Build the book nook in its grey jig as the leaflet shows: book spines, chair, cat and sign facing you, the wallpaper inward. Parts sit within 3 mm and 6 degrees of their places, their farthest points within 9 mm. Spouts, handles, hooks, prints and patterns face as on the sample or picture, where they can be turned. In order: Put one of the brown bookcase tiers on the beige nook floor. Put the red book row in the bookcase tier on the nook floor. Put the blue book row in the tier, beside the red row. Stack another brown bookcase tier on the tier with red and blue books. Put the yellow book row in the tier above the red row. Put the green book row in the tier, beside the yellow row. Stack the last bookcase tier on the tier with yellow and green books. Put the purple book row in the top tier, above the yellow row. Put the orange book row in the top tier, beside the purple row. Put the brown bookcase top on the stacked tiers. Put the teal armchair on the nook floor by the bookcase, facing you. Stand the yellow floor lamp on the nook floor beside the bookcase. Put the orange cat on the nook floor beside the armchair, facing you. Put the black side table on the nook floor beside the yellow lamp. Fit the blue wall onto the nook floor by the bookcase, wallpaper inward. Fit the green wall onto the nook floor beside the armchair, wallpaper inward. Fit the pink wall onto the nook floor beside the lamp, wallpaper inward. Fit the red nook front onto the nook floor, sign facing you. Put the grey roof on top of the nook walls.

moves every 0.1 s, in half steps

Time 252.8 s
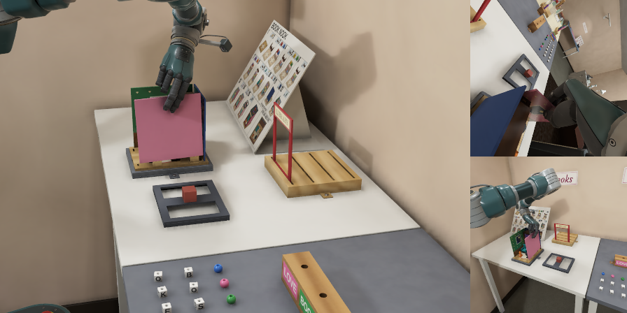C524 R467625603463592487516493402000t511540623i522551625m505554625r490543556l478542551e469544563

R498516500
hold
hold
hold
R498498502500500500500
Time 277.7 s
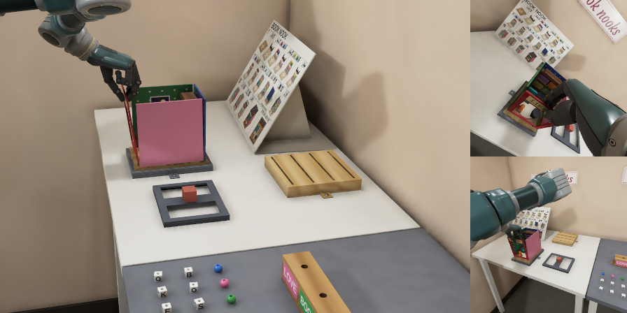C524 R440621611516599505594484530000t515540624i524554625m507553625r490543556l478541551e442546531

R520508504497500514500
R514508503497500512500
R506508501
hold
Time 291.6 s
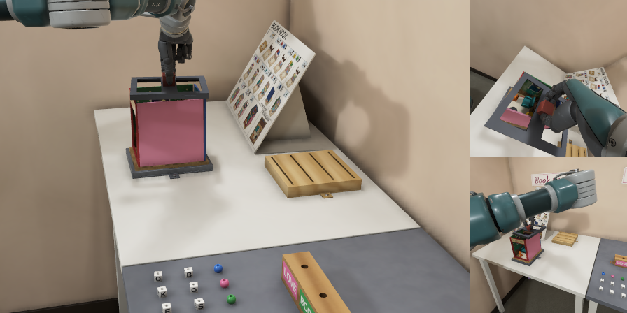C524 R465608608500600501486499599022t515529624i524566625m507567625r490543556l478541551e437547505

R481502559500468500500e530526588
R485508540500478500500e521526570
R490514518502488500500e513520546
R495510503502496498500e508518528
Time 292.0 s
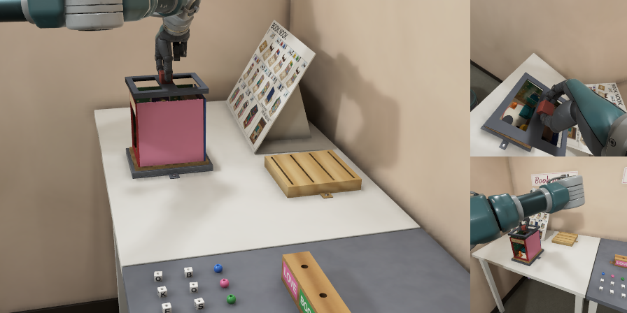C524 R463609617499600501472499596022t515529624i524566625m507567625r490543556l478541551e441550516

R497504497
hold
hold
hold
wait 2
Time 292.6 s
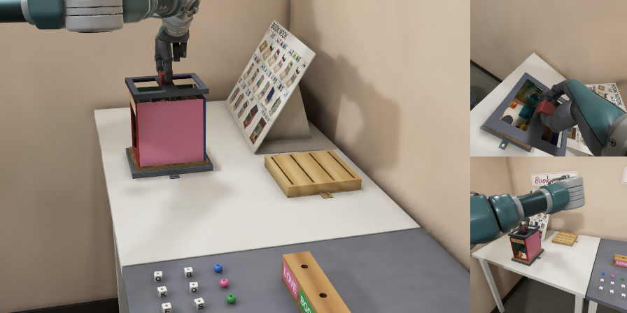C524 R463610617500600501472499596022t515529624i524566625m507567625r490543556l478541551e441551516

R502504502495502503500
R505506507492504507500
R506508511490506506500
R504508509490506506500
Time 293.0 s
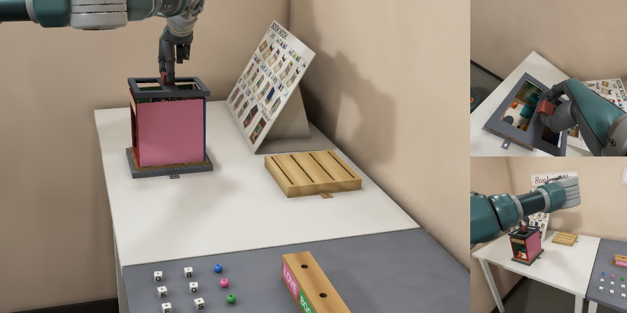C524 R465611619496600496475503597022t515529624i524566625m507567625r490543556l478541551e442551520

R501508504t504525491
R497510497
R493508492
R490504490
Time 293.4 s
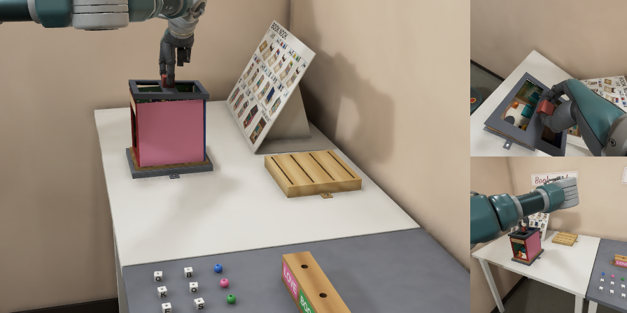C524 R464613619494600494476504597023t515529624i524566625m507567625r490543556l478541551e442551522

R492504490504500501500
R496506491508502500500
R496510491509502496500
R493512492506500489500
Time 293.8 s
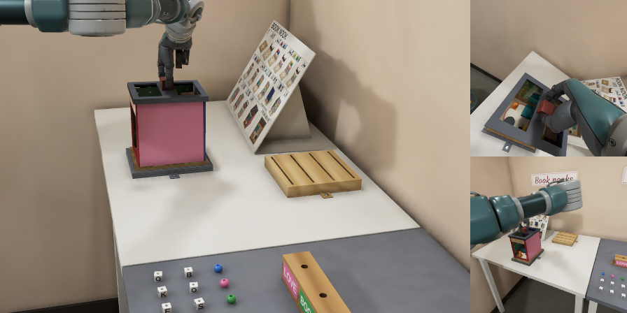C524 R464614618496600500477500597022t515529624i524566625m507567625r490543556l478541551e442553518

R493512496
R497512497
R498512498
R498510498
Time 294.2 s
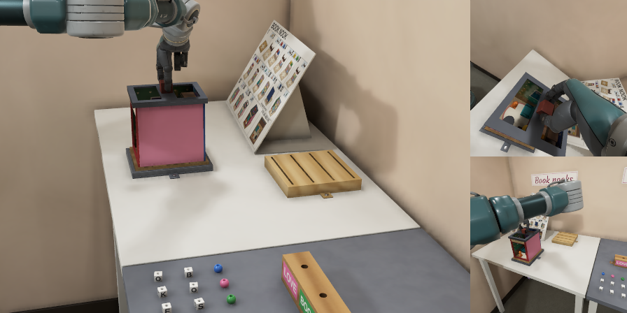C524 R463616618499600500476500597022t515529624i524566625m507567625r490543556l478541551e441554517

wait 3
R499504496t501513496i499493498m499493498
R499502496t499500500i500500501m500499500
Rt500499500i500501500m500501500
Rt500499500i500502500m500502500
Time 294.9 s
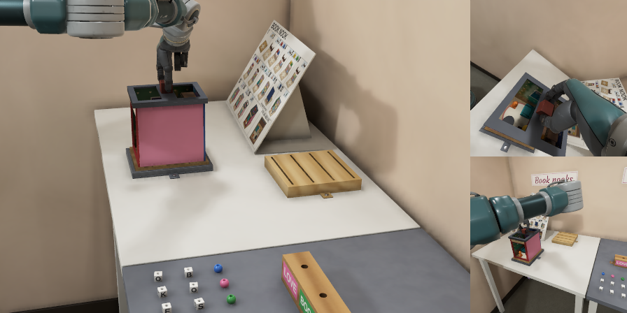C524 R463616618499600500476500597026t515527624i524568626m507568625r490543556l478541551e441554517

R497502495t500499500i500502500m500502500
Rt500498500i500503500m500503500
Rt500492500i500506500m500507500r500500503l500499502
Rm500506500r500499504l500498505
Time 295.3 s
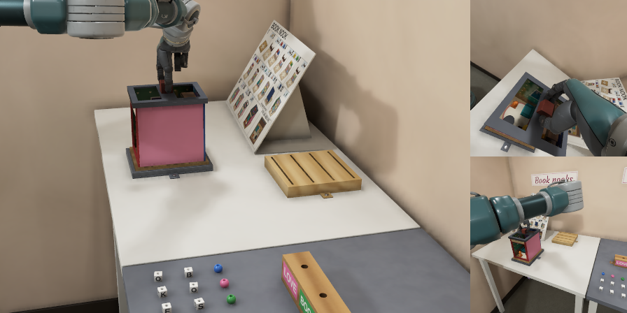C524 R463616618499600500476500597032t515524624i524571625m507572625r490542556l478541551e441554517

Rt500495500i500503500m499503500r500498507l500499504
R497498497e505502524
R497482497r500500504l501500502e504492521
R497464497t500497500i499503500m500502500r500500502
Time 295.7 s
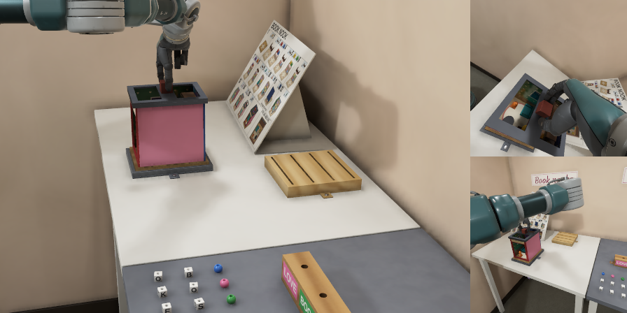C524 R463614618499600500476500597040t515519624i524574625m506575625r490541564l478540556e441552517

R490450492t500491500i499508500m500508500r500500502l500500502
R479444485t500490500i500509500m500509500l500500502
R457452470i500507500r500500502
R436464457e487472466
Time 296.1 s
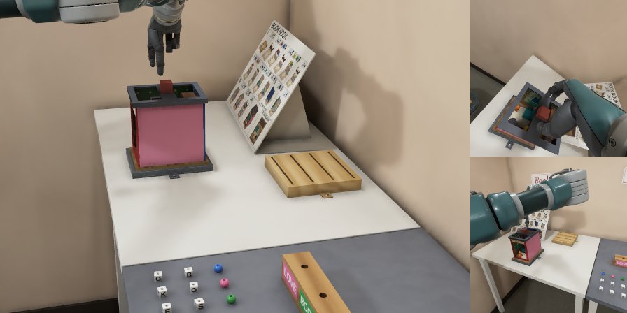C524 R457603614499600500476500597059t515510624i524584626m506584625r490541566l478540558e439547512

R428474454l500499501
R432482454
R448490464
R466494476l501500500
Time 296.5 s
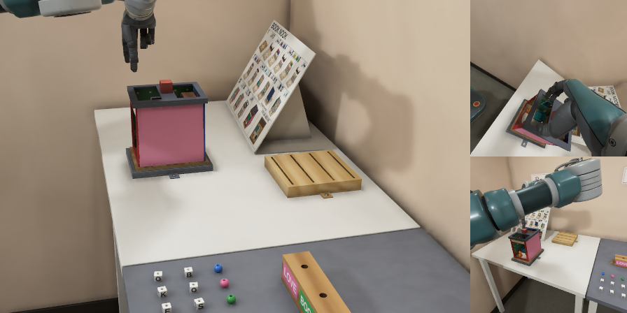C524 R445599605499600500477500597060t515509624i524584625m506584625r490541566l478539559e435541501

R484498490
R493500496
hold
hold
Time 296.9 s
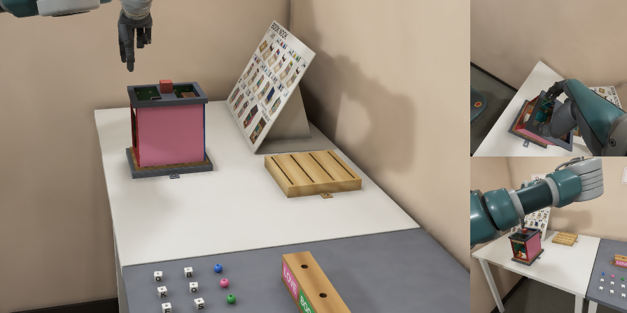C524 R443599605499600500476500597060t515509624i524584625m506584625r490541566l479539559e434541500

hold
hold
hold
hold
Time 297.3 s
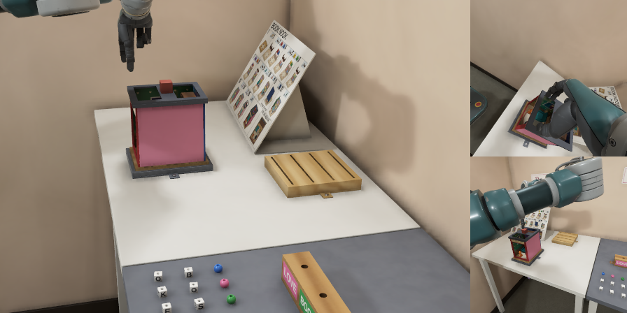C524 R443599605499600500476500597060t515509624i524584625m506584625r490541566l479539559e434541500

hold
hold
hold
hold
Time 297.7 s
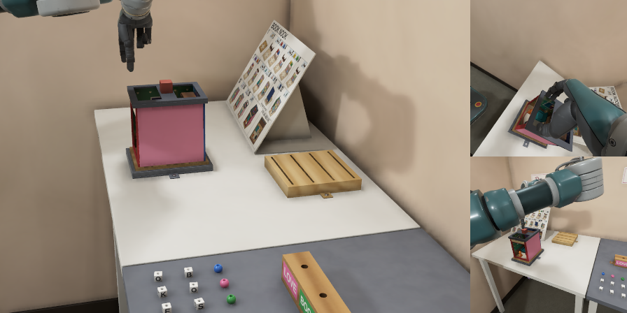C524 R443599605499600500476500597060t515509624i524584625m506584625r490541566l479539559e434541500

done
